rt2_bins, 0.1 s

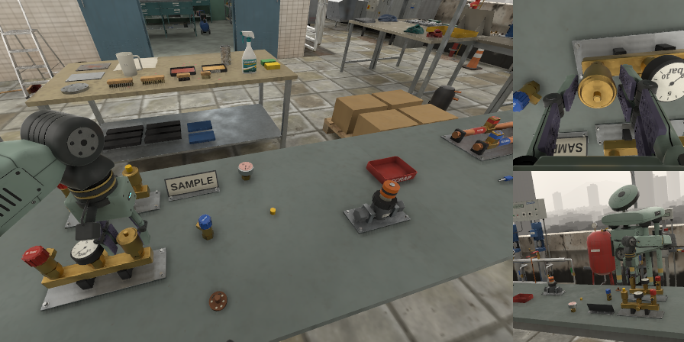R 547 217 120, 0 0 -100, -6 100 0, 51. Base. Head -7 40. Camera 240 -11 537, 76 -10 -65, -13 -99 0

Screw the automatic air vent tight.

0 128 128 128 128 128 169 148 128 128 128 128 128
